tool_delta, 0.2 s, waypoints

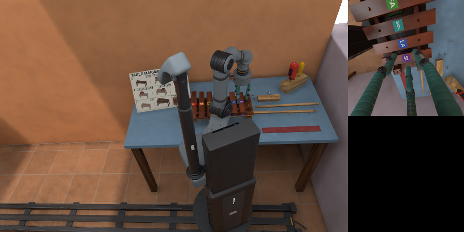R 252 1100 1117, -1 100 0, -44 0 90, 55. Base. Camera 1329, -11 73 68, 99 15 0

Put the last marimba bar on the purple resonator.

R499500474500500500500
